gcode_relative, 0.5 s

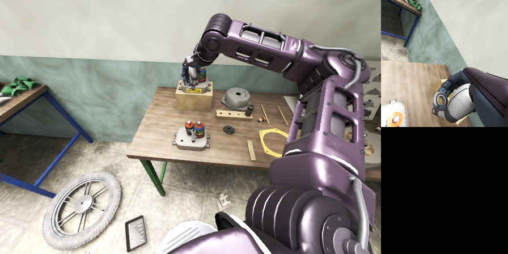R 514 -254 287, 1 0 -100, 100 10 1, 23, tips 14 20 105, 20 55 106, 5 56 105, -9 36 47, -18 35 43. Base. Head -29 49. Camera 116 -40 559, 58 -31 -75, -48 -88 0

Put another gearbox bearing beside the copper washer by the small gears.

G91 G1 X0.8 Y-0.4 Z-0.4 A-0.1 B0.4 C0.0 S7.9
M100 (thumb) -3.1 -9.3 7.8
M100 (index) 1.6 4.2 2.8
M100 (middle) -0.4 6.0 4.8
M100 (base) -31.1 8.7 0.0
